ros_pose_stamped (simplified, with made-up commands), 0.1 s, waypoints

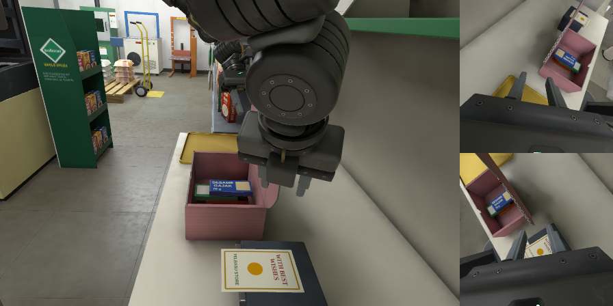R 661 -7 197, 11 51 -85, 97 -23 -2, 40. L 595 402 178, 36 -63 -68, -86 -51 1, 40. Base. Camera 603 -347 405, -6 89 -44, 99 10 6
right_pose: {position: {x: 0.6611, y: -0.0068, z: 0.1974}, orientation: {x: -0.757, y: -0.594, z: -0.209, w: 0.175}}
right_gripper: {position: 0.0405}
left_pose: {position: {x: 0.5948, y: 0.4024, z: 0.1781}, orientation: {x: 0.798, y: -0.452, z: 0.344, w: 0.203}}
left_gripper: {position: 0.0395}
base: {forward: 0.0000, left: 0.0000, turn_left: 0.000}

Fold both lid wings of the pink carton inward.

right_pose: {position: {x: 0.6548, y: 0.0281, z: 0.1884}, orientation: {x: -0.758, y: -0.593, z: -0.210, w: 0.173}}
left_pose: {position: {x: 0.5996, y: 0.3680, z: 0.1718}, orientation: {x: 0.799, y: -0.449, z: 0.345, w: 0.201}}
base: {forward: 0.0003, left: 0.0000, turn_left: 0.001}
